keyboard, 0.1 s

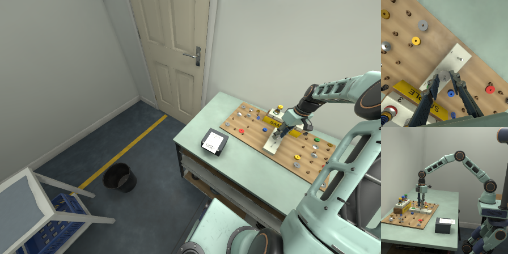R 502 592 411, -1 100 -1, -97 -1 -23, 33. Base. Camera 672, 0 78 62, 100 0 0

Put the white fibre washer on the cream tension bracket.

> f2 x6
